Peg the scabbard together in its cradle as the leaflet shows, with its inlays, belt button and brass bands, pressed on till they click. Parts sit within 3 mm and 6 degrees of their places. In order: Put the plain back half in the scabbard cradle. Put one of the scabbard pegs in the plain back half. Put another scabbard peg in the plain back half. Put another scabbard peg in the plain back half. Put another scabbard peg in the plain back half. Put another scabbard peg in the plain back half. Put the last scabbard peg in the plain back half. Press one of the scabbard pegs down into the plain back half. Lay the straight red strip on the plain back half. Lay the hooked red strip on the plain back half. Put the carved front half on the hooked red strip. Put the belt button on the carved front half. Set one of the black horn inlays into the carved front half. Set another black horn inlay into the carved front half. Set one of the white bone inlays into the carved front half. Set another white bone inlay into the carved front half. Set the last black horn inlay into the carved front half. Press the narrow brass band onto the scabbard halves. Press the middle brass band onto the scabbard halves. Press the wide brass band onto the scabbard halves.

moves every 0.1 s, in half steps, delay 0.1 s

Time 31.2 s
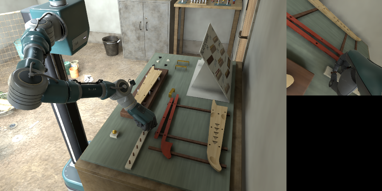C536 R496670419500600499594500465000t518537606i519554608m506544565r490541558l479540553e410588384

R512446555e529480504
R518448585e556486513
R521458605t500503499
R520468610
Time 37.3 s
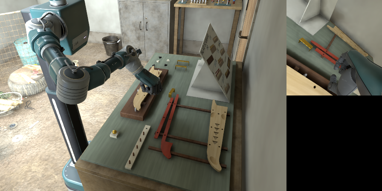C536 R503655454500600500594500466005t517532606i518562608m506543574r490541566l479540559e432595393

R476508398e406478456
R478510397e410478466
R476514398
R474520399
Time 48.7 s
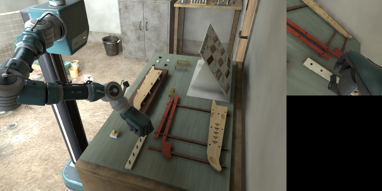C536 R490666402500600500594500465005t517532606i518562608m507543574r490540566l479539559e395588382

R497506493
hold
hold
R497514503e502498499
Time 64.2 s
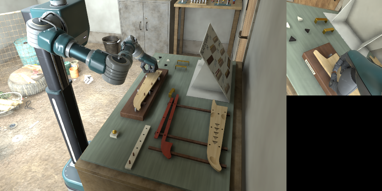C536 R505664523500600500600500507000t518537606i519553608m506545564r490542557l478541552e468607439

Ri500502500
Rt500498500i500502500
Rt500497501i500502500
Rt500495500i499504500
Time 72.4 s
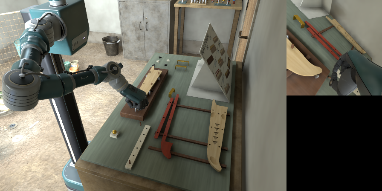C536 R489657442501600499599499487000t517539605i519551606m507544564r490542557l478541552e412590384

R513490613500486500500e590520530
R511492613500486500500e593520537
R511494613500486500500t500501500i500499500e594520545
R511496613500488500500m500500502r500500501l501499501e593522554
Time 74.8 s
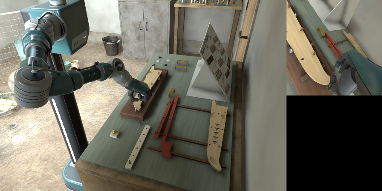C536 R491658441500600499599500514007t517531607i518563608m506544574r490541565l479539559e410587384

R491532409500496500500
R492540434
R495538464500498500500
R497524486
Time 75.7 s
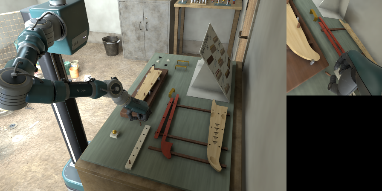C536 R490666428500600500599500516007t517531607i518563608m506544574r490540566l479539559e401588382

R501516502500504500500
R502534499500508500500e511510502
R502540499
R502532499500502500500
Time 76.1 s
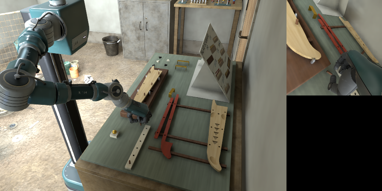C536 R490672427500600500599500513007t517531607i518563608m506544574r490540566l479539559e403589383

R499522503
R497514503
R497506503
R499502503
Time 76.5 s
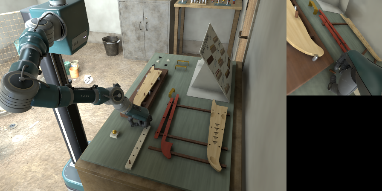C536 R490675427500600500599500513007t517531607i518563608m506544574r490540566l479539559e404591383

hold
Rt500505499i500495500
hold
Rt500504500
Ri500495500
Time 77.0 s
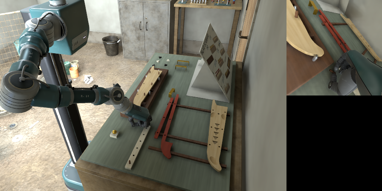C536 R490675427500600500599500513001t517535606i518559608m506544574r490540566l479539559e404591383

Rt500501500
Rt500501500i500495500
Rt500502500i500495500
Rt500503500i500495500
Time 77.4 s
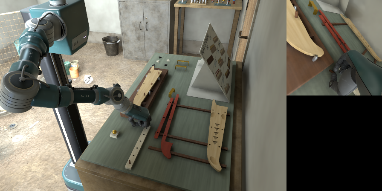C536 R490675427500600500599500513000t517537606i519556608m506544574r490540566l479539559e404591383

Ri500495500
Rt500500499i500499499
Rt501502498i501497498m500500499r500500499l500500499
Rt501503498i501496497m500500497r500500497l500500497
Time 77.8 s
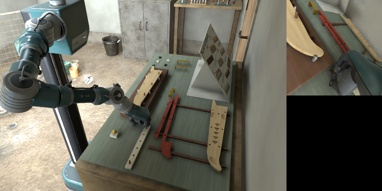C536 R490675427500600500599500513000t517538606i519554608m506544574r490540565l479539559e404591383

R497498503l501500497
R497490503m500500497r500500497
R499484503m500500497r500500497l501501498
R501480502m500500497l500500498
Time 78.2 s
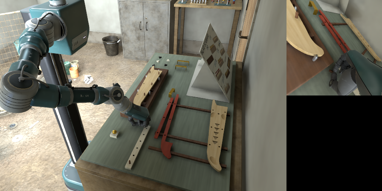C536 R490674427500600500599500513000t518538606i519554608m506544570r490540562l479539556e404590383

R501484502m500500497r500500497l500500498
R499490503m500500497r500501497l500500498
hold
Rm500501498l500501499
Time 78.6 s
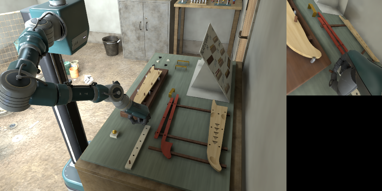C536 R490672427500600500599500513000t518538606i519554608m506544566r490541558l479540553e403589383

hold
R495492504500504500500
R488480509500512500500
R477476513500520500500
R468480518500526500500
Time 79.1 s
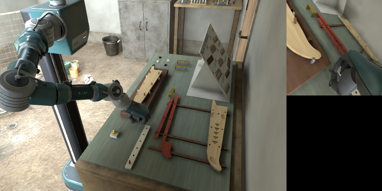C536 R488669428500600500600500505000t518538606i519554608m506545565r490541558l478540553e401589382

R462488519500532500500
R461494521500534500500
R461498521500534500500
R463502521498534501500
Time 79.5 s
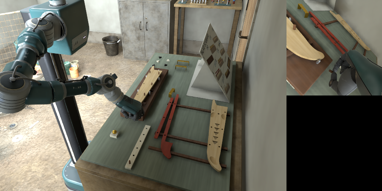C536 R481667432500600501599500485000t518538606i519554608m506545565r490541558l478540553e398592383

R466506517498530501500e505512502
R473510514500524500500e507508502
R482510509500516500500
hold
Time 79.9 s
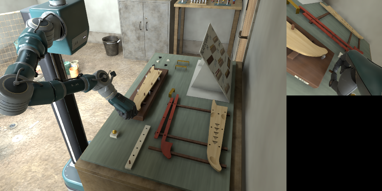C536 R475669434501600501594500466000t518538606i519554608m506545565r490541558l478540553e400594383

hold
hold
R501504504
R501510504499498503500
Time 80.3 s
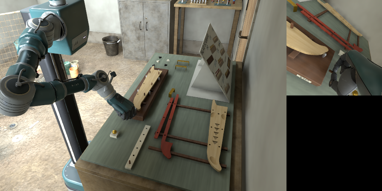C536 R475670435500600500593500464000t518538606i519554608m506545565r490541558l478540553e400594383

R501514504
R502512506
R500508506
R501502508
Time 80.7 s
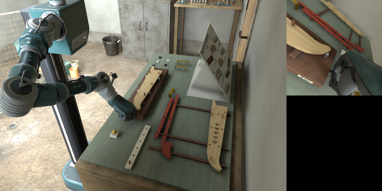C536 R475672435499600500594501465000t518538606i519554608m506545565r490541558l478540553e402596384

R500496506
R500492504
R500490504
R500490504
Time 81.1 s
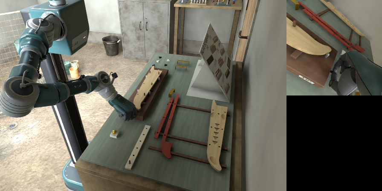C536 R475671436499600500594501465000t518538606i519554608m506545565r490541558l478540553e402596384

R500490506
R500490504
R498490501
R497492497
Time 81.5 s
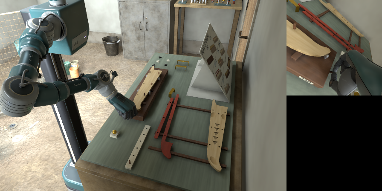C536 R475669436499600500594501465000t518538606i519554608m506545565r490541558l478540553e402595384

R497494497
hold
hold
hold
R499508503499500498500
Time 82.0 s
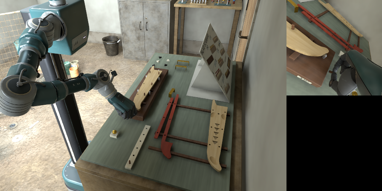C536 R475669435499600500594501465000t518538606i519554608m506545565r490541558l478540553e401595383

R498514505
R498512507
R502502510
R501496508
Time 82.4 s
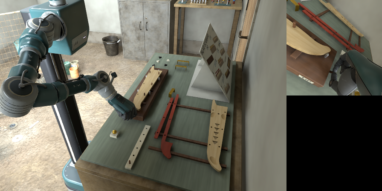C536 R475671436500600500594500465000t518538606i519554608m506545565r490541558l478540553e402596384

R501492508
R501492508
R501492508
R501492508
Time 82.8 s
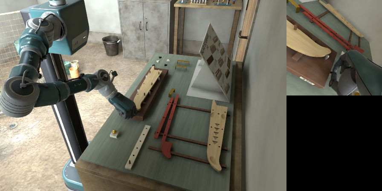C536 R476669437500600500594500465000t518538606i519554608m506545565r490541558l478540553e403596384

R501492508
R499492503
R497494497
R496496495
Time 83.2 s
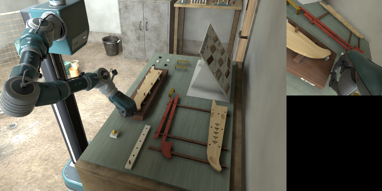C536 R476668437500600500594500465000t518538606i519554608m506545565r490541558l478540553e402595384

hold
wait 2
R500502504
hold
R499502509
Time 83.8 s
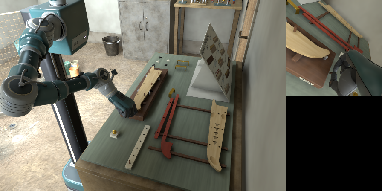C536 R476668437500600500594500465000t518538606i519554608m506545565r490541558l478540553e402595384

R500500511
R502496512
R502494510
R500494504
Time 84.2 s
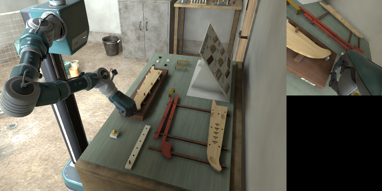C536 R476668438500600500594500465000t518537606i519554608m506545565r490541558l478540553e404596384

R497494497
R497494497
hold
hold
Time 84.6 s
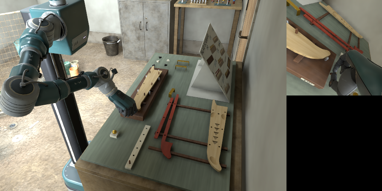C536 R476667437500600500594500465000t518537606i519554608m506545565r490541558l478540553e403595384

hold
R501504502
R501506502
R500506504
R501502508
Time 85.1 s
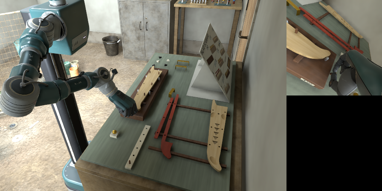C536 R476668437500600500594500465000t518537606i519554608m506545565r490541558l478540553e403596384

R501498508
R500496506
R498494501
R497494497
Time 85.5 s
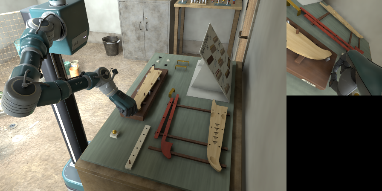C536 R476668438500600500594500465000t518537606i519554608m506545565r490541558l478540553e404596384

R497494497
hold
hold
hold
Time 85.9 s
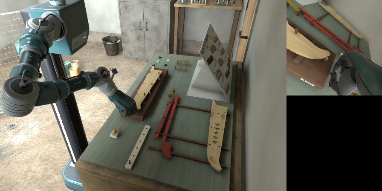C536 R476667437500600500594500465000t518537606i519554608m506545565r490541558l478540553e403595384

R499504503
R497508503
R498508507
R501502508
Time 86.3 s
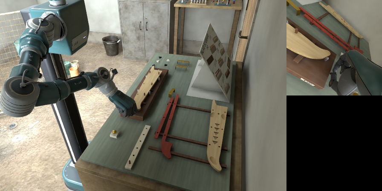C536 R476668437500600500594500465000t518537606i519554608m506545565r490541558l478540553e403596384

R501498508
R500496506
R499494503
R497494497
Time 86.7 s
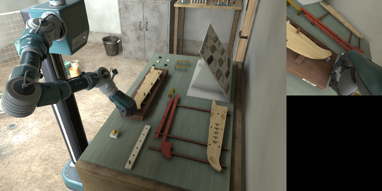C536 R476668438500600500594500465000t518537606i519554608m506545565r490541558l478540553e404596384

R497494497
hold
hold
hold
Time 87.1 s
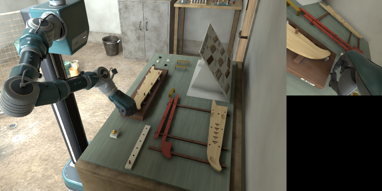C536 R476667437500600500594500465000t518537606i519554608m506545565r490541558l478540553e403596384

R499488503e499488498
R502472506
R514448514497496499500
R530434527494492502500
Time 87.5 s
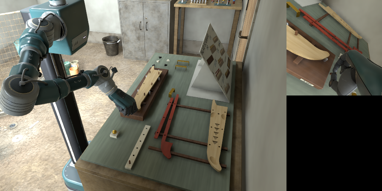C536 R476663438500600500594500465000t518537606i519554608m506545565r490541558l478540553e404593383

R548436548493488503500
R561448569491484504500e605492524
R563468587488480502500e621500537
R558480596486478503500e624502549
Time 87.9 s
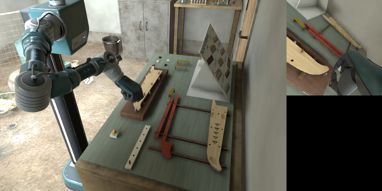C536 R487651448499600494597500474000t518537606i519554608m506545565r490541558l478540553e424592388

R547494602486478503500e617508560
R538500605487476501500e607508568
R525508610487476501500
R515514612487478501500
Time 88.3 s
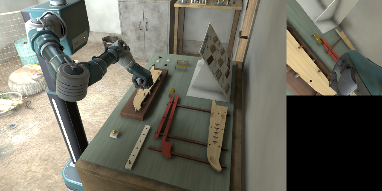C536 R497651472499599484600500493000t518537606i519554608m506545565r490541558l478540553e447594403

R502522613487480501500
R495528605489480500500e567522586
R490532581491484499500e546522570
R488532552495490498500e525518544
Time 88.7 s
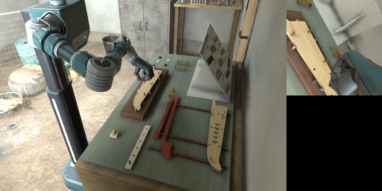C536 R497655491501597476600500505000t518537606i519554608m506545565r490541558l478540553e462599420

R490522525
R497508510t500504498m500500499r500501499l500501499
hold
hold
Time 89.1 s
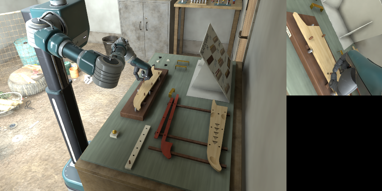C536 R496659495502597475600500508000t518537606i519554608m506545565r490542557l478541552e463601423

R498502505498500501500
R497504508496500500500
R497504508494500500500
R498504507494500500500
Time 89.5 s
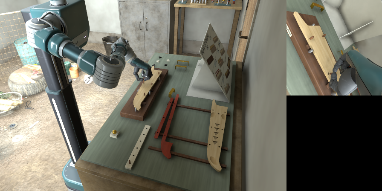C536 R496660496502596473600500508000t518537606i519554608m506545564r490542557l478541552e464601425

R500506504496500500500
R500508500
R500510500
R499508503
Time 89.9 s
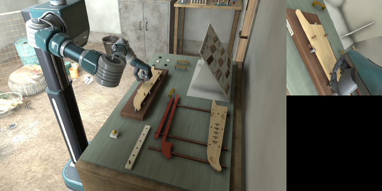C536 R496661496502596471600500508000t518537606i519554608m506545564r490542557l478541552e464602426

R497506503
hold
hold
R499500503
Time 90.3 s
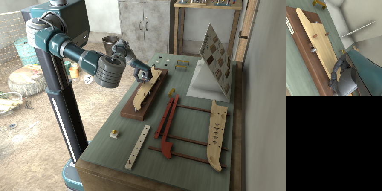C536 R496662496502596471600500508000t518537606i519554608m506545564r490542557l478541552e464602426

hold
Rt500503499i501497499
Rt500501500i500499500
Rt500499500i500501500
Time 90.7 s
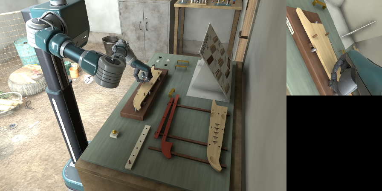C536 R496662496502596471600500508000t518538606i519554608m506545564r490542557l478541552e464602426

Rt500498500i499502500
Rt500497500i500503500
Rt500495501i499506500m500499502r500500502l500500502
Rt500496500i499506500m500499505l500499504
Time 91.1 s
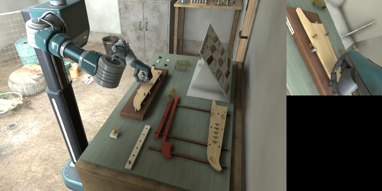C536 R496662496502596471600500508000t518535607i519556608m506545564r490542557l478541552e464602426

Rm500499507r500498506
Rm500500506r500499504l501498504
Rm500500505r500500504
R499496503i500500499m500500502r500500502l501499503
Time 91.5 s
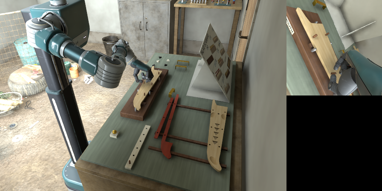C536 R496662496502596471600500508005t518532607i518562609m506543572r490541563l479539557e464602426

R499482503m500500502r500500502
R499470496r500500502
R495468470502504499500r500500502
R490474440504506500500r500499501
